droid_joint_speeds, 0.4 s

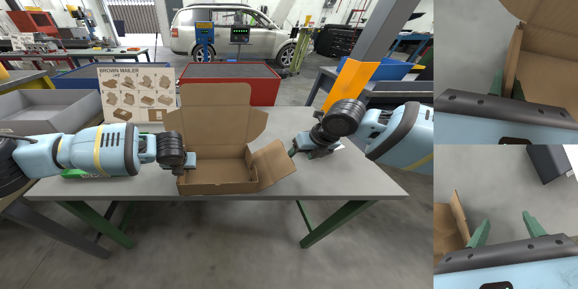R joints 118 55 -88 102 76 -78 47, 582 -303 88, 30 0 -95, 2 -100 0, 70. L joints 120 31 -103 103 61 -73 80, 578 127 23, 42 2 -91, 2 -100 -2, 15. Torso joints 359. Base. Head 0 41. Camera 214 0 468, 75 0 -66, 0 -100 0

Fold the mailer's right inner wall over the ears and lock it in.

[0.07, 0.00, -0.08, 0.01, 0.03, 0.03, 0.01, 0.36, 0.03, 0.02, 0.03, -0.02, 0.14, 0.05, -0.06, 1.00, -0.001, 0.000, 0.000, 0.000, 0.00, 0.00]
